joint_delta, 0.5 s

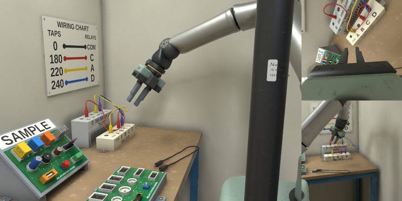R joints -13 45 57 89 -9 43 17, 352 546 173, -24 53 -81, 61 -57 -55, 22. Torso joints 455. Base. Camera -525 201 343, 94 30 -18, 30 -95 0

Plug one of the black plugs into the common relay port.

R556457475625648617734500 B500500500
